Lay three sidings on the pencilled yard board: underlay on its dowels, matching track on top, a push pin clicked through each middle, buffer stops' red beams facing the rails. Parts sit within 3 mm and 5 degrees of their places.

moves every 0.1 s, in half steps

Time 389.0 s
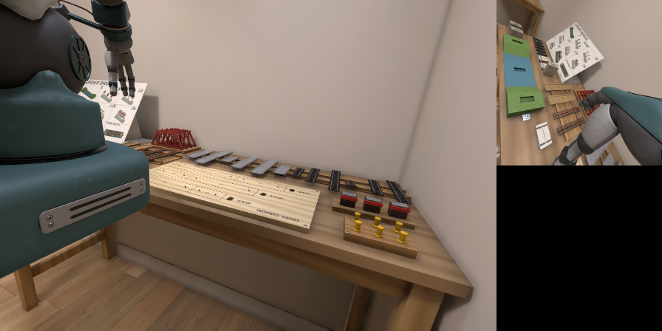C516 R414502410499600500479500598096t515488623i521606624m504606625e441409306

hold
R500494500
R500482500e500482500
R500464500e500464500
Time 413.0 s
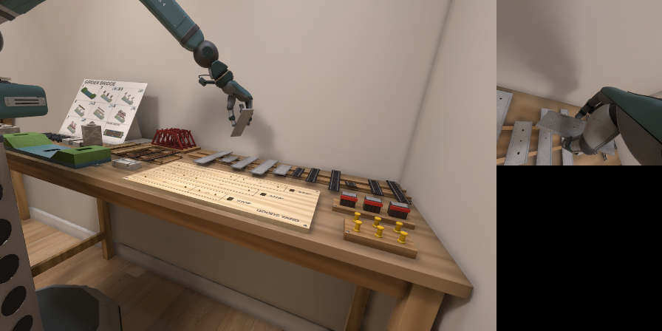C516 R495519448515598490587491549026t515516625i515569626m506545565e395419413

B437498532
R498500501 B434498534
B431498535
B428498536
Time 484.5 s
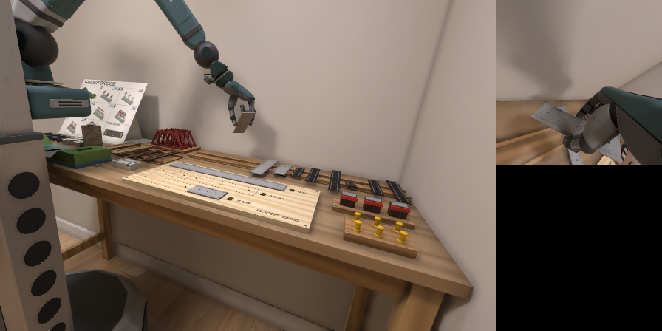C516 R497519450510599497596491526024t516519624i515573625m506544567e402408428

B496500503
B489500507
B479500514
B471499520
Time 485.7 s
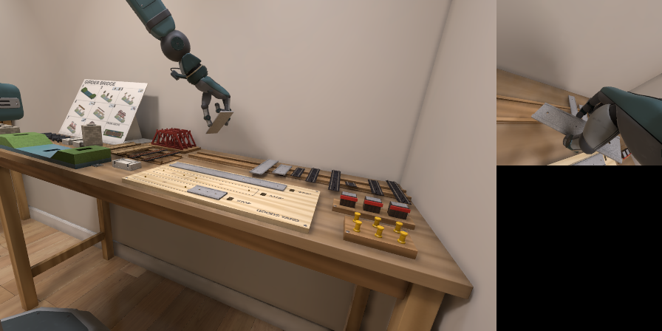C516 R476519432511599499587491549024t516519624i515573625m506544567e390408391

B426497548
B425496550
B425496549
B427497547
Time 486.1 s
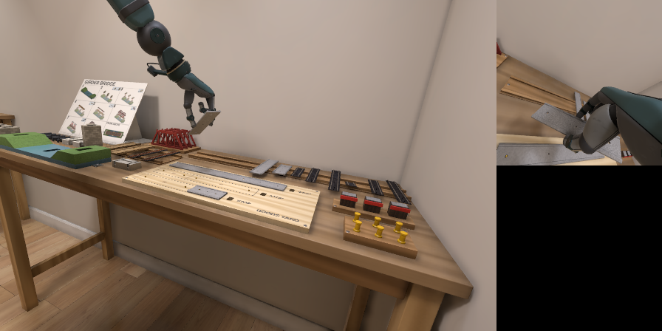C516 R466519419511599501579491561024t516519624i515573625m506544567e387408367

B430497544
R501500502 B434497544
B438497541
B443498537
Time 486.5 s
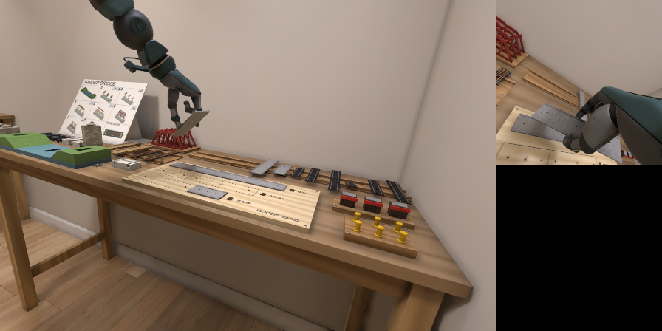C516 R459519407511599502571491570024t516519624i515573625m506544567e387408344

B449498532
B456498528
B463499524
B471499517
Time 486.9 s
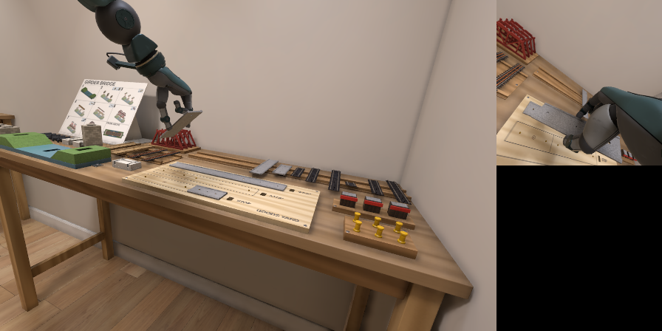C516 R456519399510599503565491575024t516519624i515573625m506544567e389408329

R502500500 B480499513
B489499508
hold
hold
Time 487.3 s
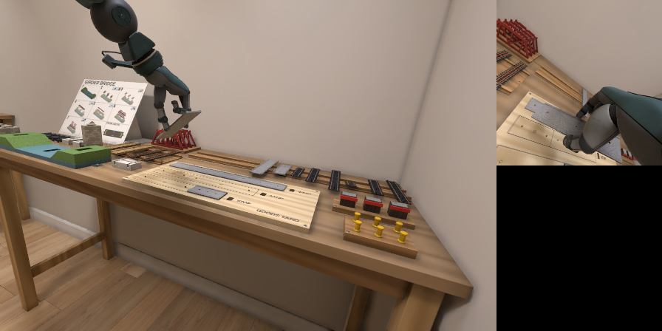C516 R456519396510599503564491576024t516519624i515573625m506544567e390408324

hold
hold
hold
R490506493496494496500 B500500500
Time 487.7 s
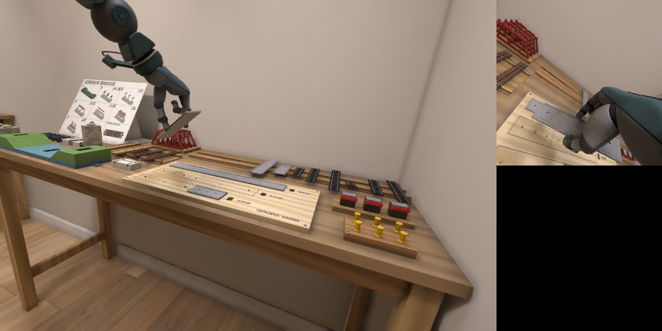C516 R455519397511599503563491577024t516519624i515573625m506544567e390408325

R477516485492486492500
R463524476487478489500
R456528472483474487500
R456528470483474487500
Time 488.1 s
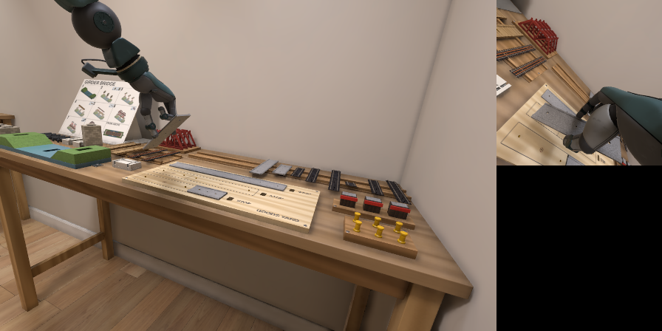C516 R448524391519598496550494587024t516519624i515573625m506544567e388407324

R461526474485476489500
R469520480489482491500
R479514487492486494500
R490508493
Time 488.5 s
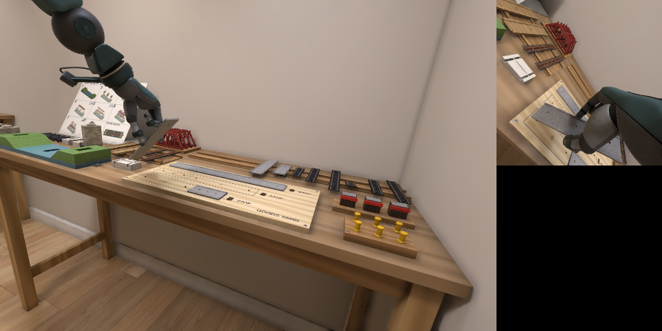C516 R443528387525596492538498592024t516519624i515573625m506544567e387406324

R496502498
hold
hold
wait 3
R504518504500498498500
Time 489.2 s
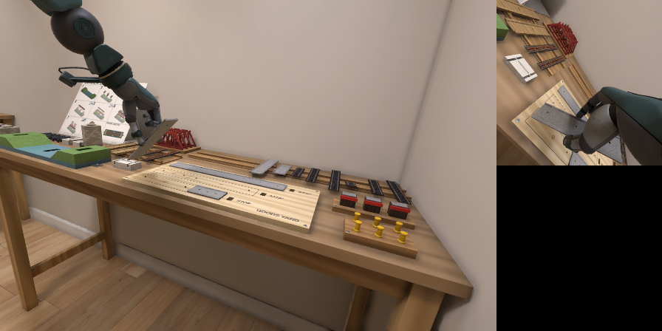C516 R443528387525596492538498592024t516519624i515573625m506544567e387406324

R510536507498496496500
R510546507
R510544503498496498500
R512542497498498496500
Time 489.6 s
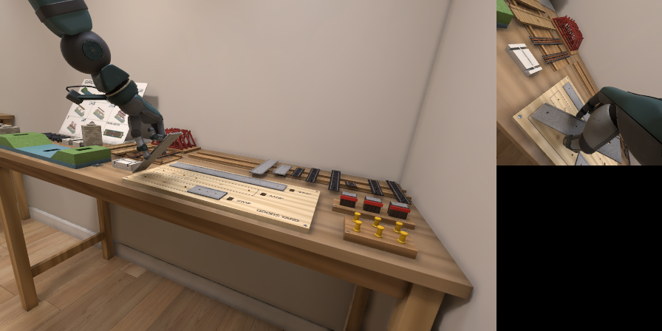C516 R445537388527596490536499593024t516519624i515573625m506544567e391411329

R518540495
R520540493498500496500
R518538493498498496500
R512532493500498496500
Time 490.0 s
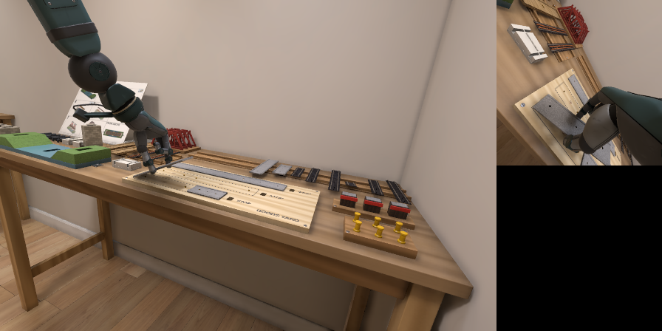C516 R449545387530595489535500594024t516519624i515573625m506544567e396417332

R508524496
R506516498500500498500
R504512498
hold
